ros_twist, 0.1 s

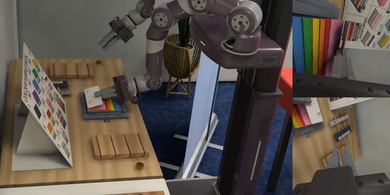R 491 -153 200, 73 6 -68, 68 -3 73, 13. L 527 0 53, 96 -1 -29, 29 -1 96, 1. Base. Camera 770 1662 996, -22 -84 -49, -97 21 9

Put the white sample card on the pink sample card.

right_twist: {linear: {x: 0.000, y: 0.000, z: 0.000}, angular: {x: 0.00, y: 0.00, z: 0.00}}
right_gripper: {position: 0.013}
left_twist: {linear: {x: 0.003, y: -0.001, z: 0.000}, angular: {x: 0.00, y: 0.01, z: 0.04}}
left_gripper: {position: 0.000}
cmd_vel: {linear: {x: 0.000, y: 0.000}, angular: {z: 0.00}}
